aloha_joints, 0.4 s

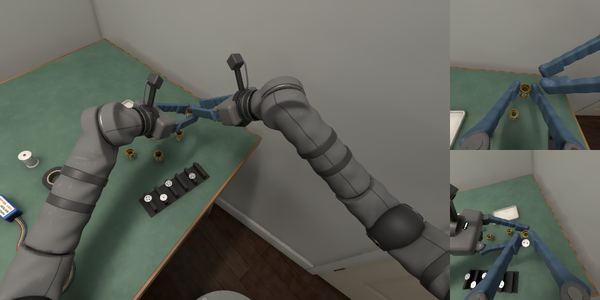R joints 55 -9 -52 77 55 -78 -149, 629 250 164, 47 60 -64, 79 -62 0, 17. L joints 19 40 -8 100 -127 64 -46, 648 280 116, 70 -55 -47, -62 -79 0, 23. Camera 199 246 601, 57 -12 -81, 4 -98 17
[0.325, 0.690, -0.143, 1.750, -2.217, 1.109, -0.794, 0.19, 0.951, -0.151, -0.905, 1.345, 0.954, -1.359, -2.598, 0.14]

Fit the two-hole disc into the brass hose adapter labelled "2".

[0.325, 0.690, -0.142, 1.751, -2.216, 1.109, -0.794, 0.12, 1.065, -0.195, -1.013, 1.136, 0.986, -1.180, -2.638, 0.12]
